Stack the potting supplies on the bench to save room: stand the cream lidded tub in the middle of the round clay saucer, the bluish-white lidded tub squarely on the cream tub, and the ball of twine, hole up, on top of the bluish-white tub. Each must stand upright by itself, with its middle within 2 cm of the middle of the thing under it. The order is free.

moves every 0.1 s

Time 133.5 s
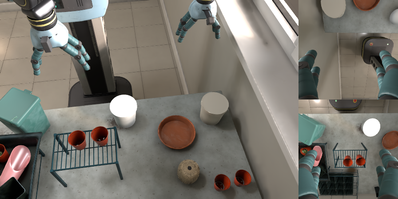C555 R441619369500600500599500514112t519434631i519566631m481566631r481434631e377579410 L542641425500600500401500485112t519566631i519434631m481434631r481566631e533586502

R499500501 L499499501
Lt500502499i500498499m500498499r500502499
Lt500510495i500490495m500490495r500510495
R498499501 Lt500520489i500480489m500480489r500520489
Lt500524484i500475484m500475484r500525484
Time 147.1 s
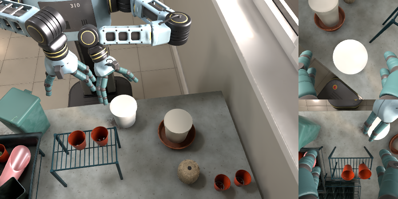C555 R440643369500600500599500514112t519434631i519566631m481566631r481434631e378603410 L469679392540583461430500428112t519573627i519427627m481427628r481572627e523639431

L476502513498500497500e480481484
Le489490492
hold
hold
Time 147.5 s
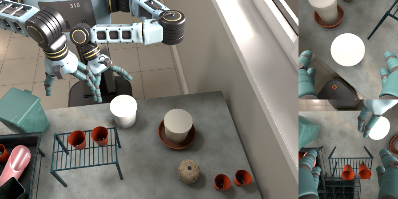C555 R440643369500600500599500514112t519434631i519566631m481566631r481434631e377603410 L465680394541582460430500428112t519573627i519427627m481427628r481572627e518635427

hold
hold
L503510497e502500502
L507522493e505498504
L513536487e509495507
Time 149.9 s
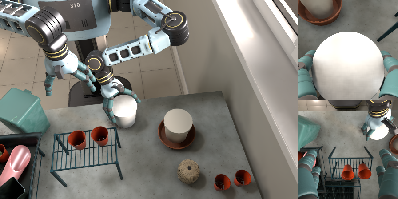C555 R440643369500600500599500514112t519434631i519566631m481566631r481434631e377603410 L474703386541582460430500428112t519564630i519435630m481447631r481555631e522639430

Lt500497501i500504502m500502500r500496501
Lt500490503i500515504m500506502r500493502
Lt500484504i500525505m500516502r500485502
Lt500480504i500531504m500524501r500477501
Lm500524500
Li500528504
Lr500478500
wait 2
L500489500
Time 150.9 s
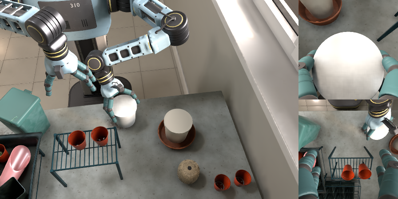C555 R440643369500600500599500514112t519434631i519566631m481566631r481434631e377603410 L474703386541582460430500428106t519561631i519439631m481450632r481550632e522639430

L502477500
L509461498
L518451497
L529446493
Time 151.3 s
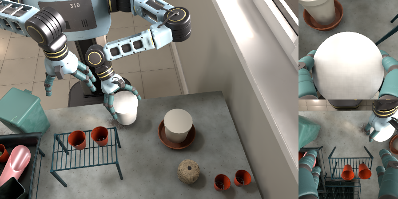C555 R440643369500600500599500514112t519434631i519566631m481566631r481434631e377603410 L475696386541582460430500429106t519561631i519439631m481450632r481550632e524635433

L538445491
L545447488
L550450486
L553455484
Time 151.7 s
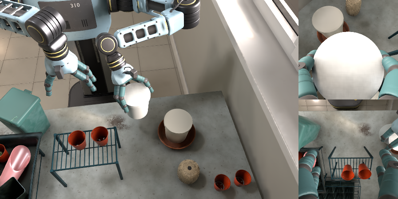C555 R441643369500600500599500514112t519434631i519566631m481566631r481434631e377603410 L489677382541582460430500429106t519561631i519439631m481450632r481550632e532630444

L556460482
L559466480
L561472478e512498525
L560482477
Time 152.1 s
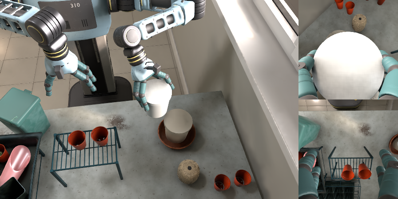C555 R441643369500600500599500514112t519434631i519566631m481566631r481434631e377603410 L505667377541582460430500429106t519561631i519439631m481450632r481550632e537629453

L557492477
L545503480
L532511485
L518511491
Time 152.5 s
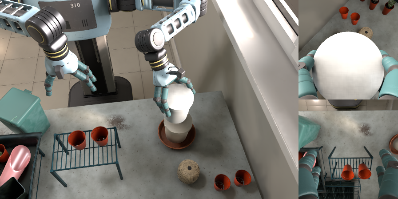C555 R441643369500600500599500514112t519434631i519566631m481566631r481434631e377603410 L524666370541582460430500429105t519561631i519439631m481450632r481550632e539630457

hold
hold
hold
hold
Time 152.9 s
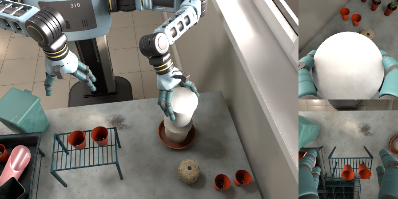C555 R441643369500600500599500514112t519434631i519566631m481566631r481434631e377603410 L526668369541582460430500428105t519561631i519439631m481450632r481550632e539631458

hold
hold
L498499501
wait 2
L498505501
L498511501
L498516501
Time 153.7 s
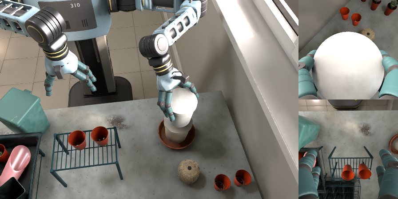C555 R441643369500600500599500514112t519434631i519566631m481566631r481434631e377603410 L526669369541582460430500428105t519561631i519439631m481450632r481550632e539631458

L499517501
L499515501
L498512501
L498507501
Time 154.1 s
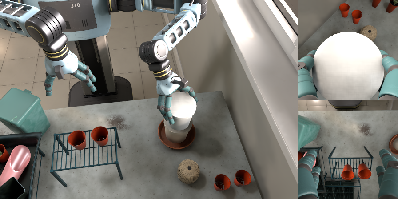C555 R441643369500600500599500514112t519434631i519566631m481566631r481434631e377603410 L526675369541582460430500428105t519561631i519439631m481450632r481550632e540633458

hold
L499501501
hold
Lt499483503i501527504m501523500r501479500
hold
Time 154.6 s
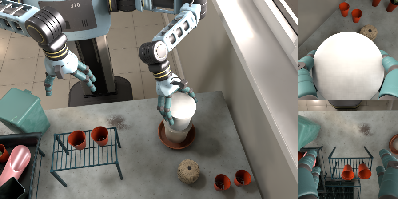C555 R440643369500600500599500514112t519434631i519566631m481566631r481434631e377603410 L526675369541582460430500428105t518560631i519439631m481450632r481550632e540633458

Lt499487503i501520504m501517501r501484501
L499500501t500496502i500507502m500506501r500495501
Lt500501500i500499500m500499500r500501500
L499499501t501503500i500497500m500497500r500503500
Lt500504500i500496500m500495500r500505500
L499498501t500513494i500488495m500479495r500521495
Lt500513494i500488495r500520495
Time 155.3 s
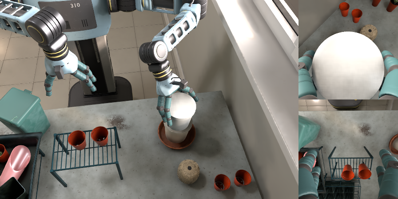C555 R441643369500600500599500514112t519434631i519566631m481566631r481434631e377603410 L526675369541582460430500428112t519571628i519430628m481438631r481562631e540633458

L499497501i500490495m500485496r500516496
L499495501t500500501i500499500r500507498
L498488502t500496502i500503501r500502499
L498477502i500504502
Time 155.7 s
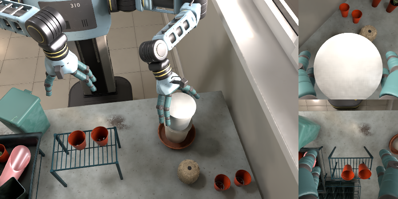C555 R441643369500600500599500514112t519434631i519566631m481566631r481434631e377603410 L526673369541582460430500428112t519574627i519426626m481428628r481572628e540633458

L498461497500499500500
L499449489
L501447472500497500500e482476472
L503453456500495500500e473476459
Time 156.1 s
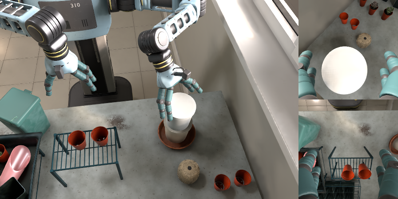C555 R441643369500600500599500514112t519434631i519566631m481566631r481434631e377603410 L526661366541582460431500428112t519573627i519427627m481428628r481572628e538629454

L505466441499492499500e464479450
L506481433497490497500
L505501431495487494500
L503519434493485491500
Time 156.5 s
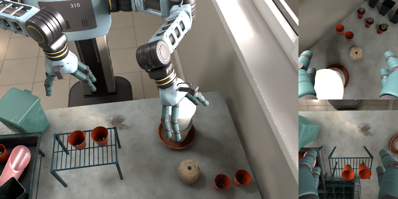C555 R441643369500600500599500514112t519434631i519566631m481566631r481434631e377603410 L529654344548580465440500420112t519573627i519427627m481428628r481572628e526623438

L499538445492483488500
L496552458490482486500
L493563474490483485500
L492568487491484485500
